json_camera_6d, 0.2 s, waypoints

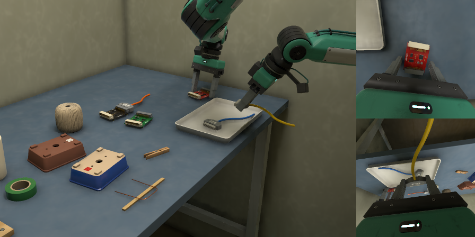R 186 -45 1077, -47 67 58, -49 34 -80, 54. L 88 -97 1390, -19 95 23, -72 -29 63, 74. Camera 493, 2 -91 -41
{"right": {"position": [0.186, -0.045, 1.077], "rotation": [0.732, 0.661, -0.163, -0.490, 0.345, -0.801], "gripper": 0.054}, "left": {"position": [0.088, -0.097, 1.390], "rotation": [-0.669, 0.049, -0.741, -0.719, -0.293, 0.630], "gripper": 0.074}}

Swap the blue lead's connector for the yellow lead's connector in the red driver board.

{"right": {"position": [0.186, -0.045, 1.077], "rotation": [0.732, 0.661, -0.163, -0.490, 0.345, -0.800], "gripper": 0.044}, "left": {"position": [0.088, -0.096, 1.390], "rotation": [-0.669, 0.051, -0.741, -0.719, -0.295, 0.629], "gripper": 0.074}}
